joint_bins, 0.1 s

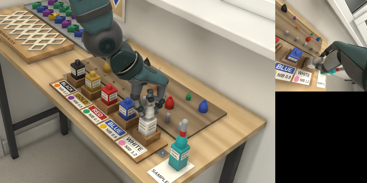R joints 14 50 111 -18 -9, 596 -120 97, -1 -9 -100, 99 -12 0, 10, tips 15 30 124, 15 65 126, 7 45 62. Torso joints 757. Camera 208 -632 606, 46 67 -58, 84 -53 6

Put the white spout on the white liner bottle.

129 128 129 127 148 0 128 128 128 128 128 128 128 128 128 128
